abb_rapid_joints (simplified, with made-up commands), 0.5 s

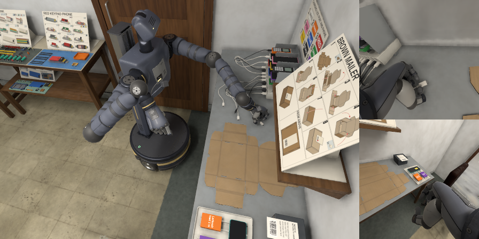R joints 80 86 -36 125 -101 104 -98, 419 -399 1040, 24 24 -94, 71 -70 0, 13, tips 17 28 106, 17 67 108, 6 43 74, -10 40 66, -22 39 60. L joints 92 -7 -112 37 -113 71 -65, 760 26 787, 27 -18 -95, -56 -83 0, 9, tips 17 -30 106, 18 -64 108, 6 -43 74, -10 -40 66, -22 -39 59. Torso joints 521. Base. Camera 768 -862 1804, -34 54 -77, 88 46 -6
T_ROB_R: MoveAbsJ [80.4,85.6,-36.3,124.6,-100.9,103.7,-97.9], v10, fine, tool0;
T_ROB_R: g_MoveTo 12.6;
T_ROB_R: Set_thumb [17.1,27.5,106.1];
T_ROB_R: Set_index [17.3,66.9,108.0];
T_ROB_R: Set_middle [6.4,43.4,73.9];
T_ROB_R: Set_ring [-10.3,39.9,66.1];
T_ROB_R: Set_little [-21.7,38.6,60.0];
T_ROB_L: MoveAbsJ [91.6,-6.6,-111.9,36.7,-112.7,70.6,-64.8], v10, fine, tool0;
T_ROB_L: g_MoveTo 9.2;
T_ROB_L: Set_thumb [17.5,-29.6,106.3];
T_ROB_L: Set_index [17.6,-64.2,108.1];
T_ROB_L: Set_middle [6.5,-43.4,73.9];
T_ROB_L: Set_ring [-9.8,-40.3,65.9];
T_ROB_L: Set_little [-21.6,-39.3,59.3];
Set_torso [520.8];
Set_base [0.0,0.0,0.0];

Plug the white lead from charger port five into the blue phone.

T_ROB_R: MoveAbsJ [81.3,85.6,-37.5,124.5,-101.0,103.5,-97.9], v10, fine, tool0;
T_ROB_R: g_MoveTo 13.0;
T_ROB_R: Set_thumb [17.2,27.0,105.8];
T_ROB_R: Set_index [17.3,67.6,107.2];
T_ROB_R: Set_middle [6.4,43.5,74.1];
T_ROB_R: Set_ring [-10.4,39.9,66.0];
T_ROB_R: Set_little [-21.4,38.6,60.0];
T_ROB_L: MoveAbsJ [88.1,-8.9,-108.8,31.6,-116.7,71.2,-65.4], v50, fine, tool0;
T_ROB_L: Set_thumb [17.5,-29.6,106.6];
T_ROB_L: Set_index [17.8,-64.6,108.2];
T_ROB_L: Set_middle [6.5,-43.6,73.6];
T_ROB_L: Set_ring [-9.8,-40.4,65.6];
T_ROB_L: Set_little [-21.3,-39.5,58.9];
